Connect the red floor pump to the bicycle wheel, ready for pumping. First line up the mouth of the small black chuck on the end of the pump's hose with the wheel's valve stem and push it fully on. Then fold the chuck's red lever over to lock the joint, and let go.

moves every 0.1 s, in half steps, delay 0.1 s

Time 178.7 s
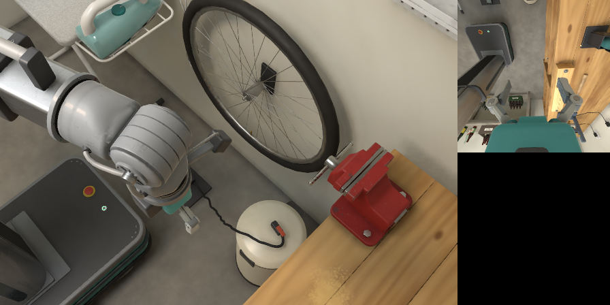C563 R481653303500600500570500429070e459604314

hold
R503500505500496498500
R507500511497492497500
R513500519496486493500
R519498528493478489500
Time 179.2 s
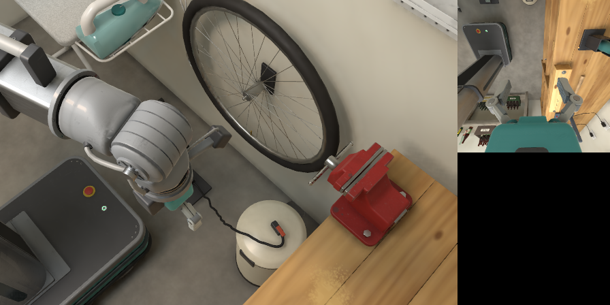C563 R482653305502600499573498432070e459604316

R523498535492474485500
R527496541490470484500
R530496544490468484500
R530494546490468484500
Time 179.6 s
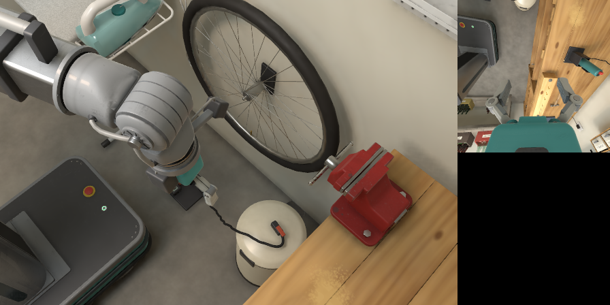C563 R487652313513599494585486449070e458604324

R530494546490468484500
R530492546488468484500
R530490546488470484500
R529490549488470484500
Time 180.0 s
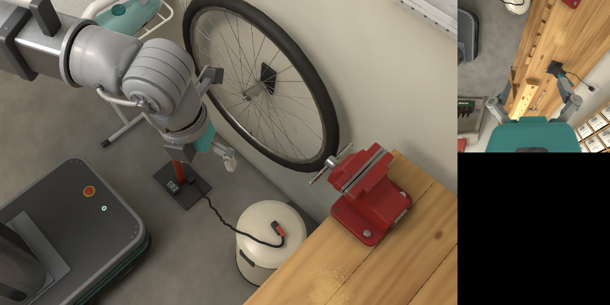C563 R494651323526596490592473472070e458604334

R529488550488468484500
R530488552488468484500
R530486552486470485500
R528486555486470485500
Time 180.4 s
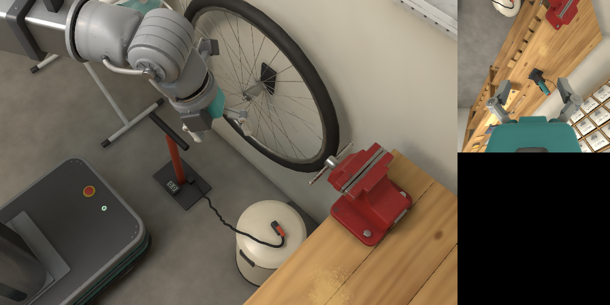C563 R500649334539592489592461496070e457604344

R529484557485468483500
R529484557485470483500
R527484557486470485500
R527482559485470483500
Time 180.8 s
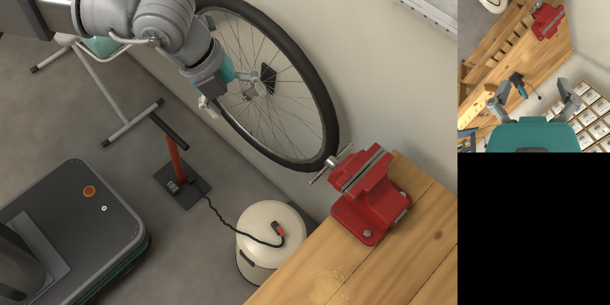C563 R506645346552585489585451521070e457604354

R527480559485470483500
R526480562485470483500
R523480560485472483500
R522482554486476485500
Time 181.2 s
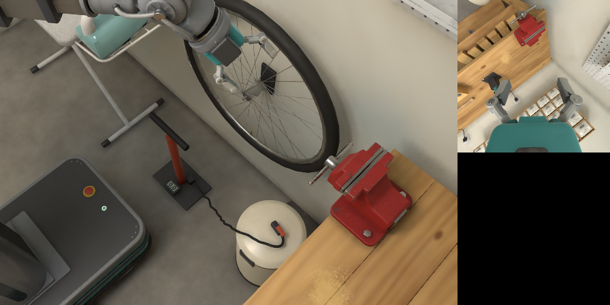C563 R512641359563577493571446545070e456604363

R517486543489482488500
R512488532492486492500
R507492521496490493500
hold
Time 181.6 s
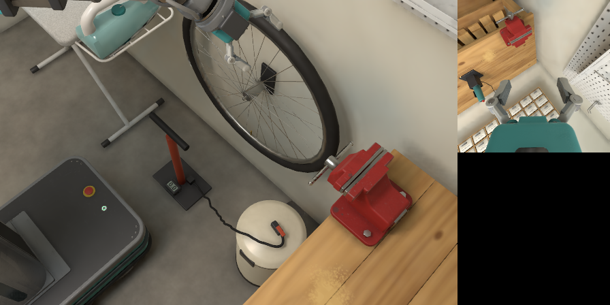C563 R515639368570571496560444558070e456604370

hold
hold
R500502500
R500508500e500508502
R500518500e500518502
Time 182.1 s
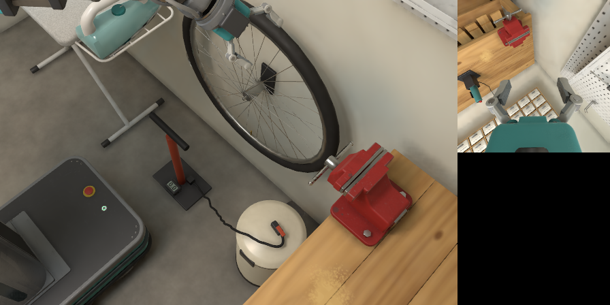C563 R515638368571571497559444558070e456604371

R500528500e500528502
R500536500e500536502
R500544500e502540501
R500552500e504544501
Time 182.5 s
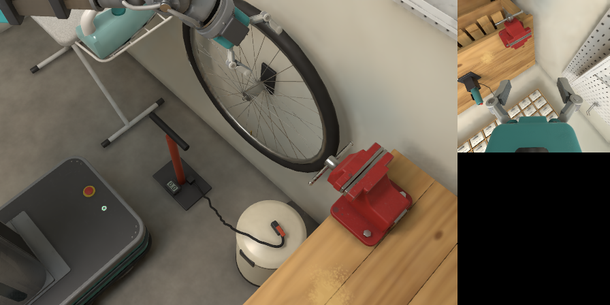C563 R515644368571570497559444558070e456609371

R500558500e506546500
R500556500e504544501
R500554500e502544501
R500552500e500544502
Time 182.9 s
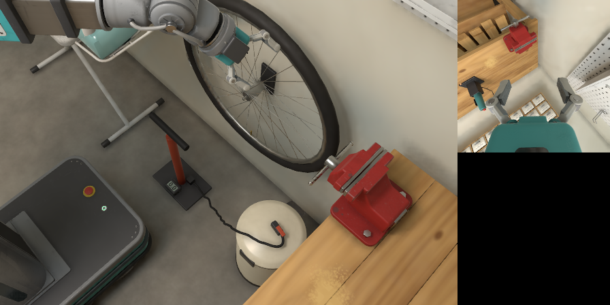C563 R515655368570572497560445558070e456619371

R500554500e502544501
R500554500e502544501
R500554500499500496500e500544500
R500554500e500544500
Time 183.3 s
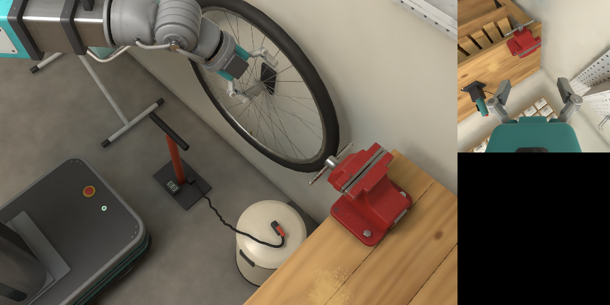C563 R515665368569572497560445558070e457629371

R500552500e500544500
R498552500e500544500
R498552500e500544500
R500552500e500544500
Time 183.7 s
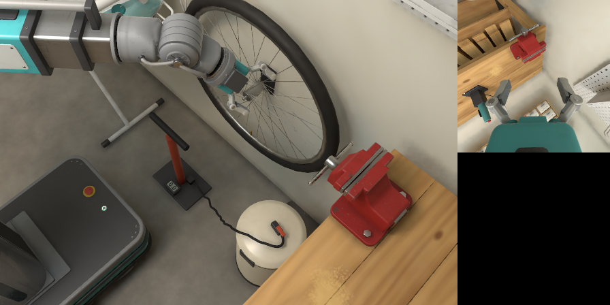C563 R515675368569572496560445558070e456639371

R500552500e502544500
R500554500e502544500
R500552500e500544500
R500552500e500544500
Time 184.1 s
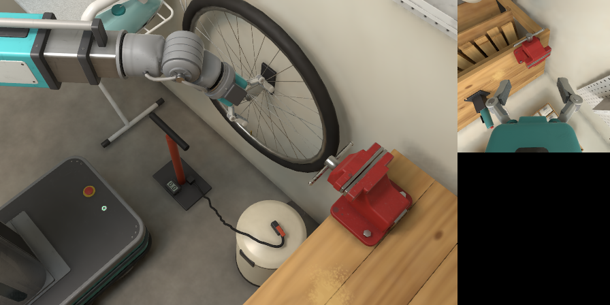C563 R515685368569572496560445558070e456649371

R500554500e502544500
R500554500e502544500
R500552500e500544500
R500552500e500544500
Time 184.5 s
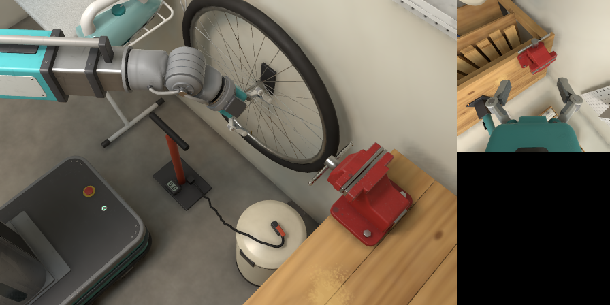C563 R515695368569572496560445558070e457659371

R500548500e498544500
R500542500e496544501
R500532500e496536501
R500518500e498520500
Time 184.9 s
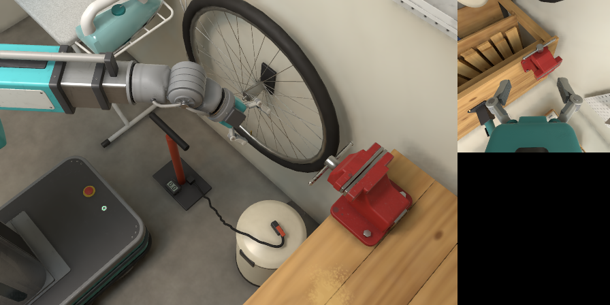C563 R515704368570571496559444558070e456669371

R500506500e500508500
hold
hold
R500502500
R500506500
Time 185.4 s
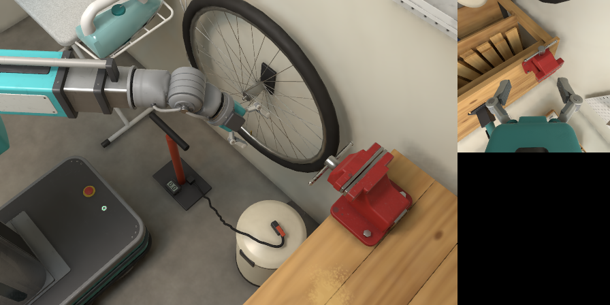C563 R515707368571571496559444558070e456672371

R500514500e500514500
R500522500e500522500
R500532500e500532500
R500540500e500540500
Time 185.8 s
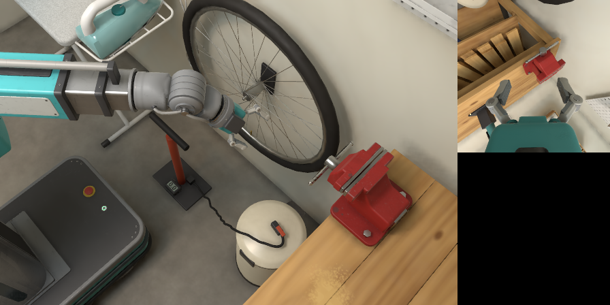C563 R515709368571571496559444558070e456675371

R500546500e502544500
R500554500e504544499
R500558500e506544499
R500556500e504544499
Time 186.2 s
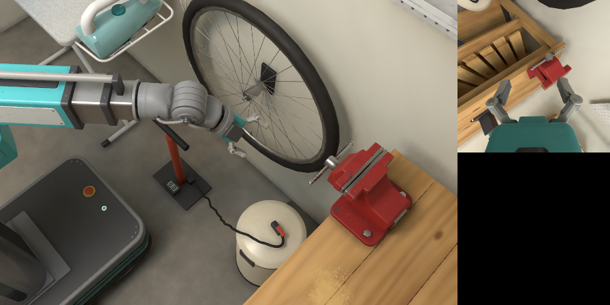C563 R515719368570571496560444558070e456684371

R500554500e502544500
R500552500e500544500
R500552500e500544500
R500552500e500544500
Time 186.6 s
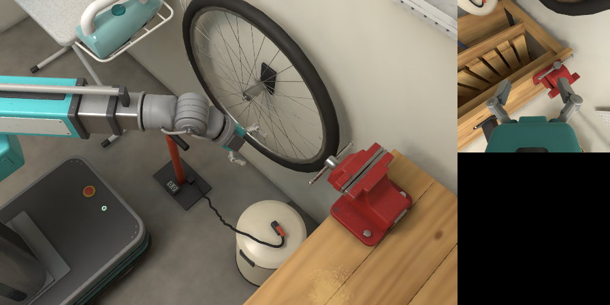C563 R515729368569572496560445558070e457694371

R500552500e500544500
R500552500e500544500
R500552500e500544500
R500552500e500544500
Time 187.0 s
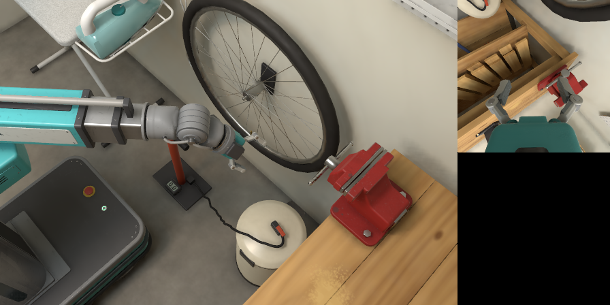C563 R515739368569572496560445558070e457704371

R500552500e500544500
R500552500e500544500
R500554500e502544500
R500554500e500544500
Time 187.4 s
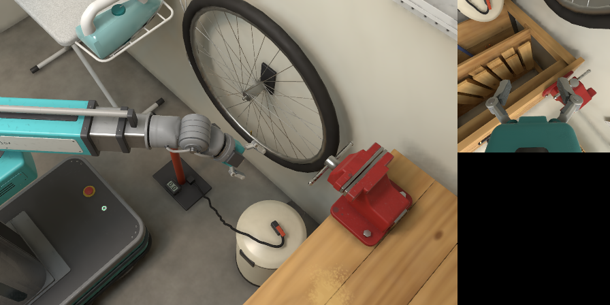C563 R515749368569572496560445558070e457714371

R500554500e500544500
R498550500e500544500
R500554500e500544500
R500552500e502544500
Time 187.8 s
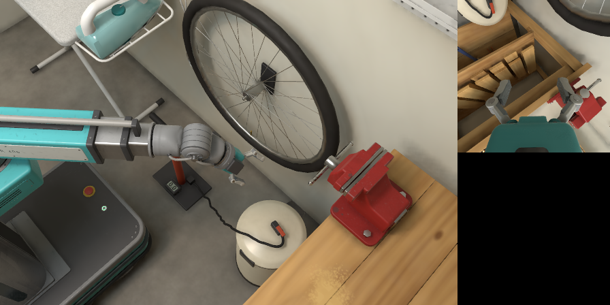C563 R515759368569572496560445558070e456724371

R500552500e500544500
R498552500e500544500
R500552500e500544500
R500546500e500544500
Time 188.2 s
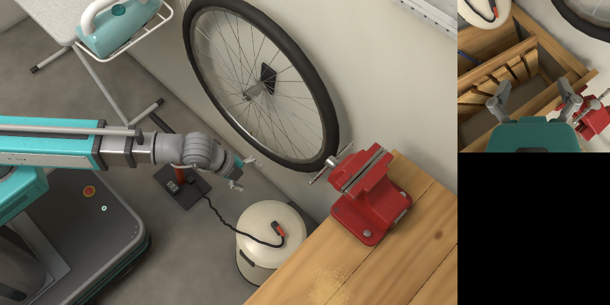C563 R515769368569572496560445558070e456734371

R500538500e496544499
R500528500e498532500
R500516500e500518500
hold
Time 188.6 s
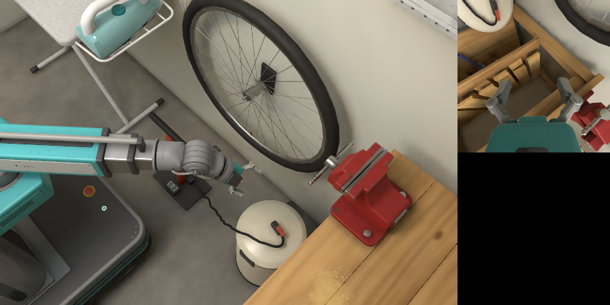C563 R515778368571571496559444558070e456743371

hold
hold
R500502500
R500508500e500508500
R500518500e500518500
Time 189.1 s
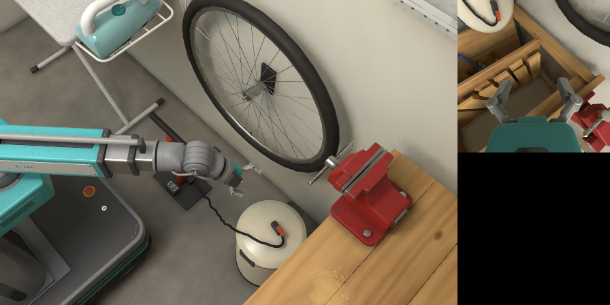C563 R515778368571571496559444558070e456744371

R500528500e500528500
R500536500e500536500
R500544500e502540500
R500552500e504544499
